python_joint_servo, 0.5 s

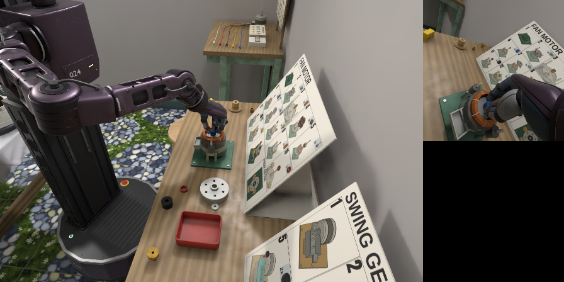R joints 85 22 -93 91 71 -50 24, 540 62 99, 0 0 -100, 64 77 0, 10, tips 13 27 104, 20 48 105, 5 51 105, -8 35 50, -18 34 45. Torso joints 638. Base. Camera 825 -517 578, -35 69 -63, 89 45 0
arm.servo_j([1.488, 0.387, -1.627, 1.580, 1.246, -0.880, 0.415])
arm.gripper.move(0.010)
arm.move_thumb(0.013, 0.027, 0.104)
arm.move_index(0.020, 0.048, 0.105)
arm.move_middle(0.005, 0.051, 0.105)
arm.move_ring(-0.008, 0.035, 0.050)
arm.move_little(-0.018, 0.034, 0.045)
torso.move(0.638)
base.move(0.000, 0.000, 0.000)

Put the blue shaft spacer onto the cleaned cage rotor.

arm.servo_j([1.476, 0.385, -1.630, 1.578, 1.232, -0.871, 0.419])
arm.gripper.move(0.000)
arm.move_thumb(0.014, 0.032, 0.103)
arm.move_index(0.020, 0.046, 0.104)
arm.move_middle(0.005, 0.049, 0.105)
arm.move_ring(-0.008, 0.035, 0.052)
arm.move_little(-0.018, 0.034, 0.046)
